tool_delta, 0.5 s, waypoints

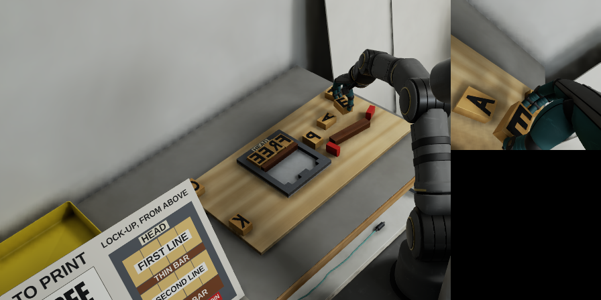R 246 1011 1290, 0 100 0, -40 0 92, 45, tips 12 10 104, 18 67 105, 3 68 105. Base. Camera 1082, -6 67 74, 100 9 0

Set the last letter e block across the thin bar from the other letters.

R570468495504498400485t501514498i500491499m500495499 B500500500
